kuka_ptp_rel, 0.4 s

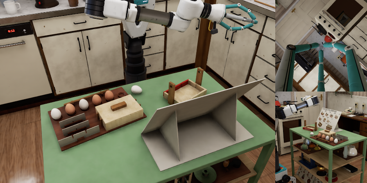R joints 117 26 -111 99 22 -3 -20, 693 232 364, 41 88 -25, -90 35 -25, 17, tips 0 -15 200, 13 7 199, -13 7 199. Torso joints 254. Base. Camera 1342 -627 737, -72 34 -60, 45 89 -3

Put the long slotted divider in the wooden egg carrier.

PTP_REL {A1 3.31, A2 6.30, A3 -4.16, A4 -14.33, A5 -23.27, A6 24.97, A7 -1.56}
GRIP(17.4)
SET_torso({t1 1.6})
